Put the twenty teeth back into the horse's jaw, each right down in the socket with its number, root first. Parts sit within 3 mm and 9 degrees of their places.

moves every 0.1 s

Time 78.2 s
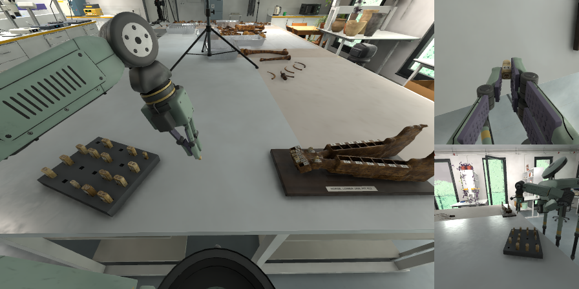C544 R488573323531595500594470487011e421543252 E499543

R561499503499497494500e502506540
R561499502499497493500e505505541
R562499502499496493500e508506546
R561499503499496493500e511503545
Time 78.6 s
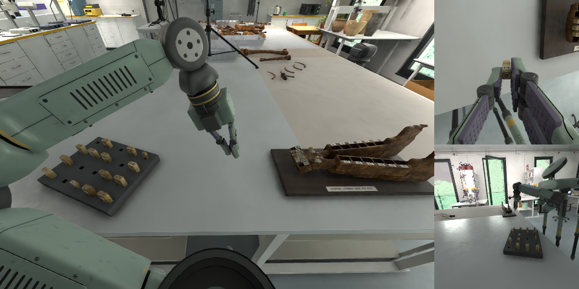C544 R516572324539592500592461493011e423544269 E499543

R562500503498496493500e515504548
R561500503498496493500e520501547
R560500502499497494500e523503547
R559502502499497494500e526503546
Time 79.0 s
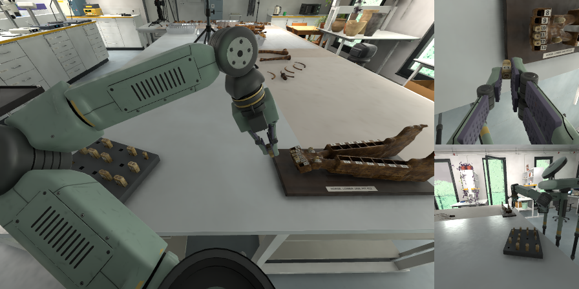C544 R540573325546589500589454498011e431544288 E499543

R556505502499497494500e527506544
R545508502e523509537
R531511501500499498500e516507525
R517508501
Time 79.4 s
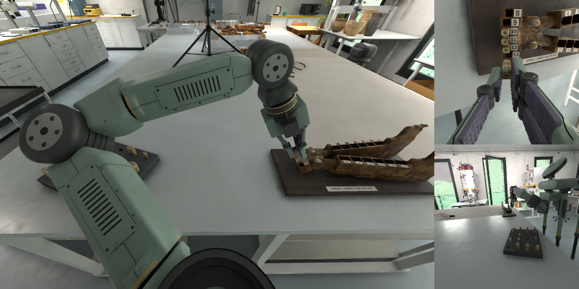C544 R556576325549587500587451501011e441546303 E499543

hold
hold
hold
hold
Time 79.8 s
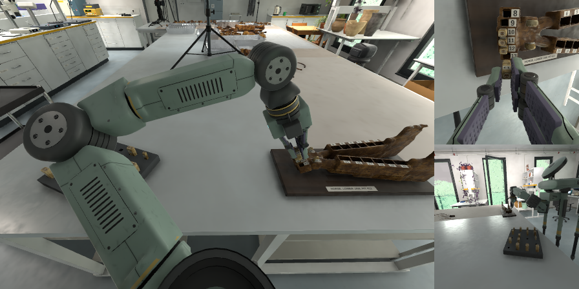C544 R557577325550587500587450501011e442546304 E499543

R504507501500499499500
R507514501
R508515501
R507511501
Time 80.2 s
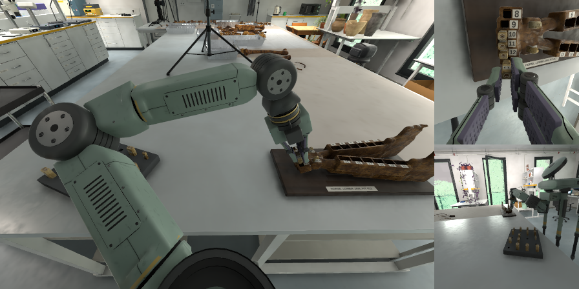C544 R560581326550586501586450502011e442547305 E499543

R506509500
R505509499
R506511500
R507512500
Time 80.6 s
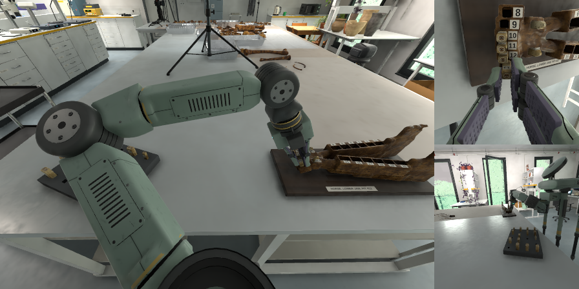C544 R562586326550586501586450502011e444547306 E499543

R506511500
R505508500
R503505500
R502503500
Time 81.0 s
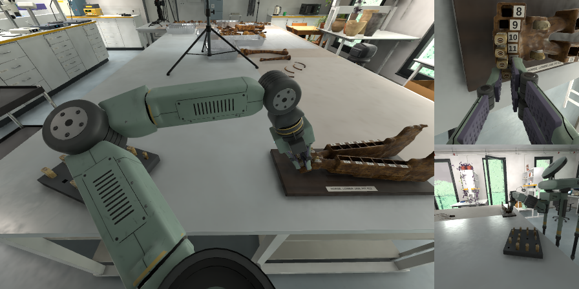C544 R564589326550586501586450501011e445547308 E499543

R501502500
hold
hold
R500501500500500500515
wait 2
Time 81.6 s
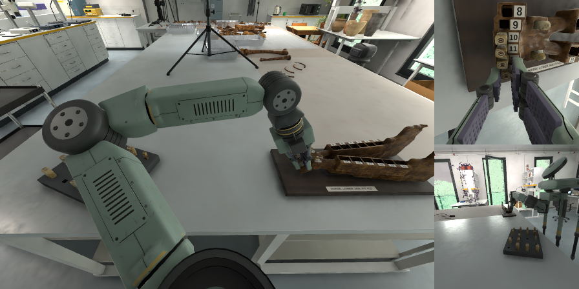C544 R564589326550586501586450502015e445547308 E499543

hold
R500500500
hold
R497494500
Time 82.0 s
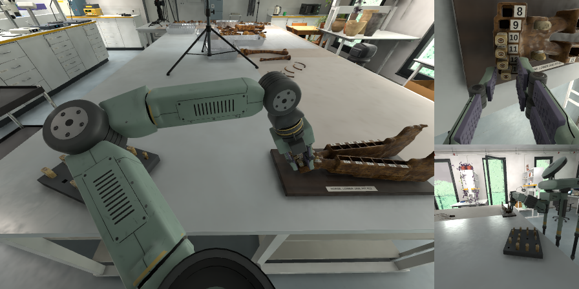C544 R564589326550586501586450502026e445547308 E499543

R491484500
R480479501500501501500
R468481504501502502500
R457486507501503504500
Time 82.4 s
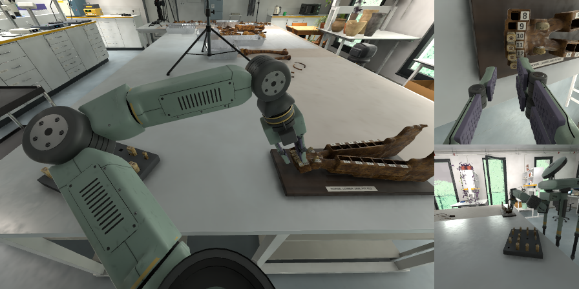C544 R554581327549587501587451500026e441548303 E499543

R448493509502504506500e478512479
R444498510502505508500e478513478
R441500511502505509500e479512477
R441501510502505509500
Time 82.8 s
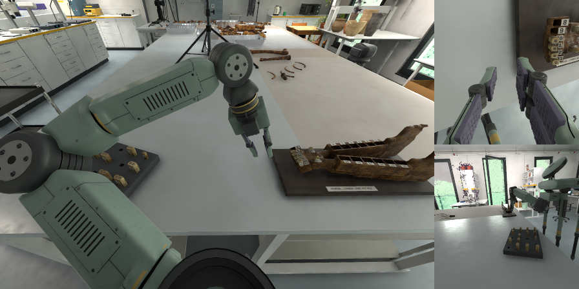C544 R531580331540592501592460492026e431553294 E499543

R440502511502505509500
R440503511502505509500
R440504511501506509500
R442504510501506509500
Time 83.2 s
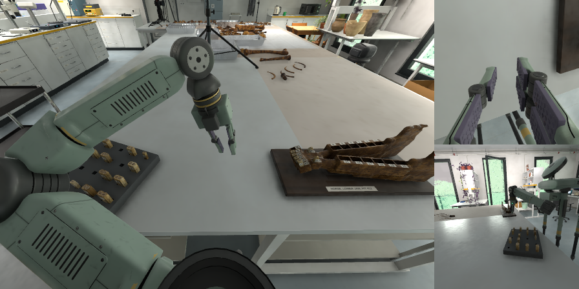C544 R507581335529596500594471484026e424557284 E499543

R441504511501505509500e490499476
R441504511501505509500e492488471
R441504511501506509500e495479468
R441505511501506509500e496484473
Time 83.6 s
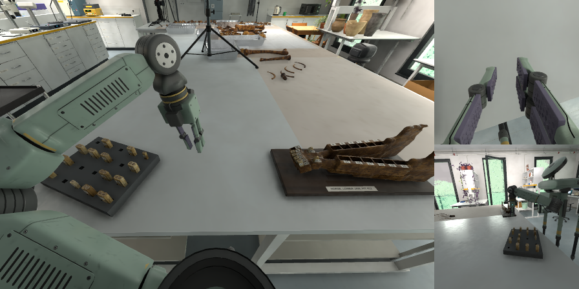C544 R486582339520598500596481478026e421554273 E499543

R441505511501505509500e497492480
R442506510501505509500e499489481
R441506510501506509500e500489483
R444506510501506508500
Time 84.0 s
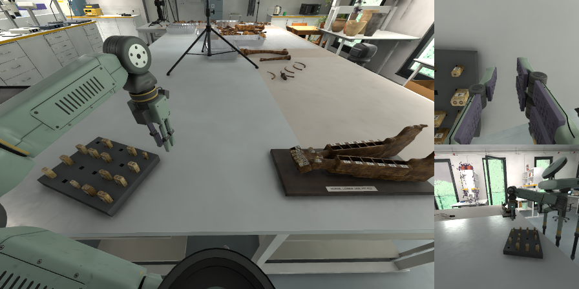C544 R462584343508600500595492470026e420550265 E499543

R445509510500505508500
R454513509500503506500
R469516506500502504500
R483514504
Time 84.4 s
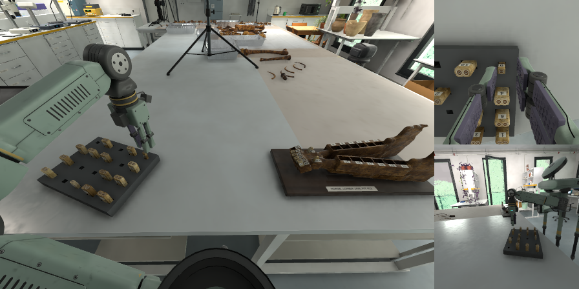C544 R443590346501600499594499465026e419552263 E499543

R493508502
hold
hold
R500500500
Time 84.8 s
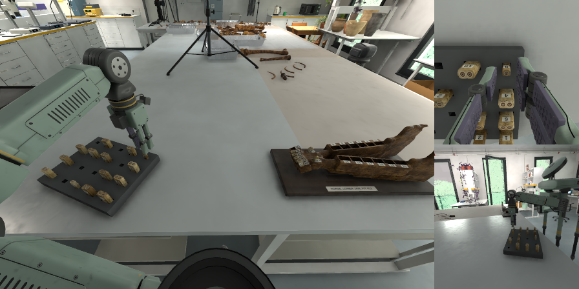C544 R442591347500600500594500465026e418553263 E499543

R500505500
R500514499501500500500
R500518499
R500516499
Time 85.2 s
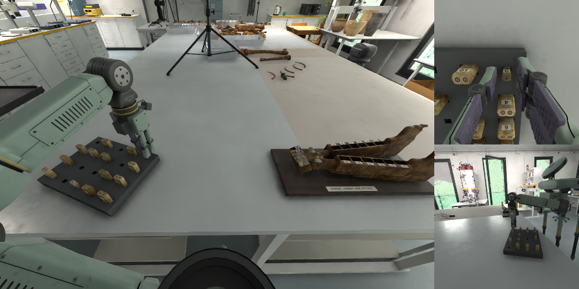C544 R442596346500600500594500465026e418556262 E499543

R500511500
R500508500
hold
hold
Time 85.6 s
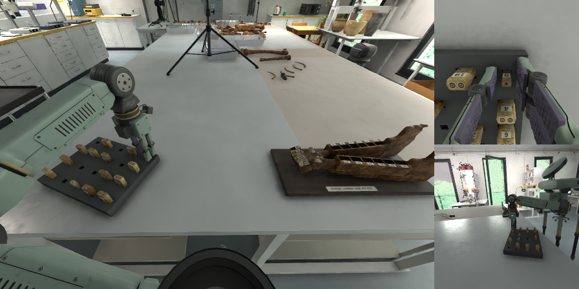C544 R442599346500600500594500465026e417557261 E499543

R500500500
R500500500500500500482
hold
hold
hold
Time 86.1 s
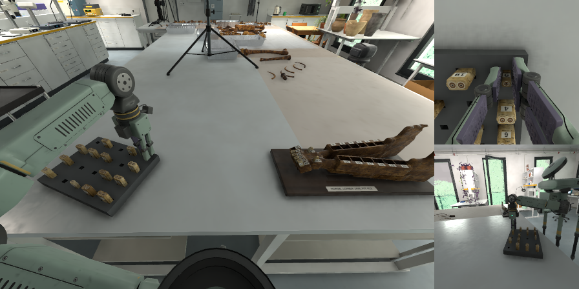C544 R442599346500600500594500465012e417557261 E499543

hold
hold
R500500500500500500496
hold
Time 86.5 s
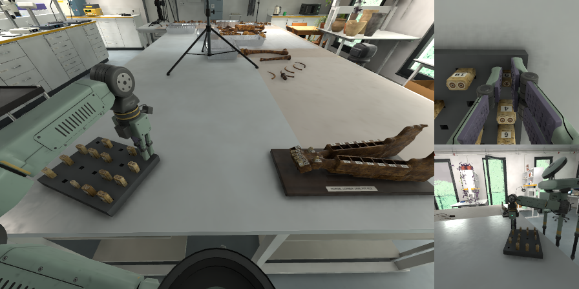C544 R442599346500600500594500465011e417557261 E499543

R500497500
R500490500
R500481500
R500472500
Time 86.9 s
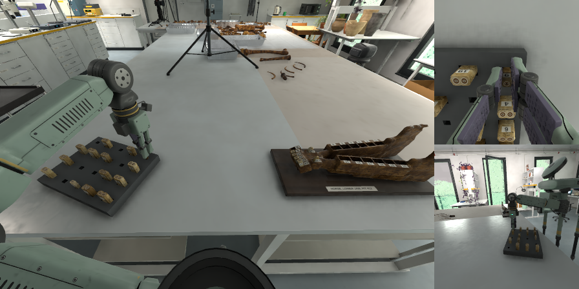C544 R442595346500600500594500465011e418556261 E499543

R500469501
R500470500
R500479500
R500490500
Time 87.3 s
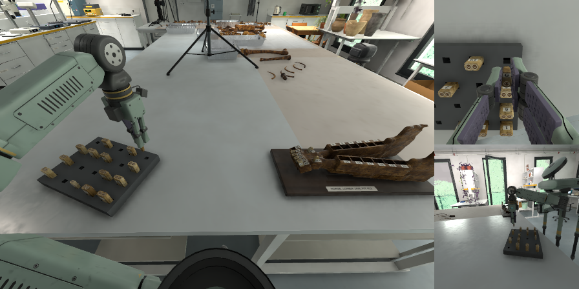C544 R442584346500600501594500465011e419550263 E499543

hold
hold
hold
R513498499500499499500
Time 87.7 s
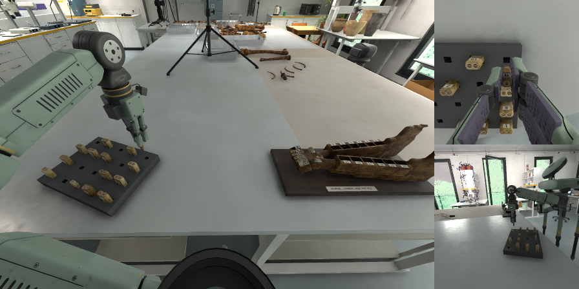C544 R442583346500600500594500465011e420550263 E499543

R527494499500498498500
R542491499500497496500
R549490498500495493500
R555490498499494492500
